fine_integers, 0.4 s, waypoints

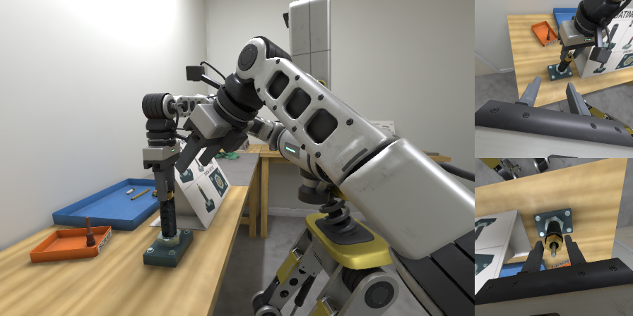R 456 67 166, 0 0 -100, 22 98 0, 42. L 374 200 271, 52 -44 -73, -65 -76 0, 50. Base. Camera 343 614 364, -12 -97 -20, -99 12 0
45612,6667,16638,-3438,-31192,13,4213,37430,20040,27127,25443,-9378,9982,5040,0,0,0

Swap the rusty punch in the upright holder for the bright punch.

45617,6676,16625,10523,-29586,-31,4213,37440,20060,27116,25350,-9526,9875,5040,-63,-5,2
